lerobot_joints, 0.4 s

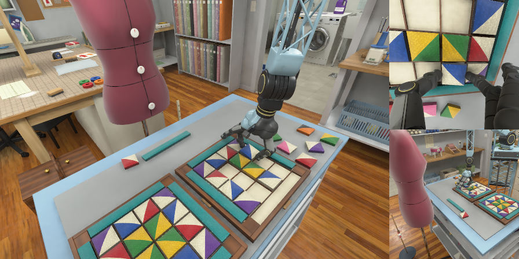R joints 50 49 8 127 34 -7 -45, 451 -355 53, 14 -10 -98, 81 -55 17, 52, tips 0 -40 176, 30 110 168, 0 36 178, -30 111 168. Torso joints 663. Base. Camera 499 240 563, 22 -78 -58, -97 -24 -5
{"j1.pos": 50.0, "j2.pos": 48.8, "j3.pos": 7.6, "j4.pos": 127.2, "j5.pos": 33.9, "j6.pos": -6.8, "j7.pos": -45.2, "grip.pos": 34, "thumb_x.pos": 0.0, "thumb_y.pos": -39.6, "thumb_z.pos": 175.9, "index_x.pos": 30.3, "index_y.pos": 110.5, "index_z.pos": 167.8, "middle_x.pos": 0.0, "middle_y.pos": 35.8, "middle_z.pos": 177.8, "ring_x.pos": -30.3, "ring_y.pos": 110.6, "ring_z.pos": 167.9, "t1.pos": 663.0, "forward.pos": 0.0, "left.pos": 0.0, "turn_left.pos": 0.0}

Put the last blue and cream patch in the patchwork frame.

{"j1.pos": 50.7, "j2.pos": 49.0, "j3.pos": 8.1, "j4.pos": 127.3, "j5.pos": 33.6, "j6.pos": -7.2, "j7.pos": -45.2, "grip.pos": 24, "thumb_x.pos": 0.0, "thumb_y.pos": -36.5, "thumb_z.pos": 175.8, "index_x.pos": 30.3, "index_y.pos": 110.4, "index_z.pos": 167.2, "middle_x.pos": 0.0, "middle_y.pos": 31.2, "middle_z.pos": 176.8, "ring_x.pos": -30.3, "ring_y.pos": 110.5, "ring_z.pos": 168.0, "t1.pos": 662.9, "forward.pos": 0.0, "left.pos": 0.0, "turn_left.pos": 0.0}
